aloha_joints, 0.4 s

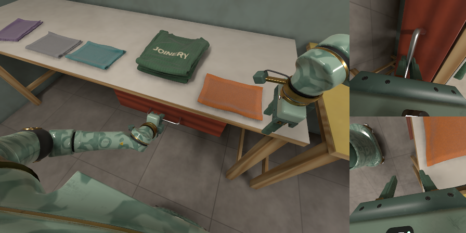R joints 112 35 -107 108 -116 91 -45, 492 -140 917, 8 0 -100, 100 0 8, 60. L joints 29 45 -66 103 -13 -62 17, 516 236 698, 86 1 -50, 50 0 86, 12. Torso joints 262. Base. Head 22 55. Camera 165 27 1286, 53 21 -82, 37 -93 0
[0.511, 0.788, -1.151, 1.801, -0.222, -1.077, 0.304, 0.10, 1.956, 0.610, -1.863, 1.884, -2.018, 1.583, -0.786, 0.54, 0.262, 0.000, 0.000, 0.000, 0.383, 0.961]

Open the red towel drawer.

[0.476, 0.804, -1.146, 1.838, -0.241, -1.100, 0.318, 0.00, 1.957, 0.612, -1.863, 1.891, -2.019, 1.584, -0.782, 0.54, 0.262, 0.000, 0.000, 0.000, 0.381, 0.961]
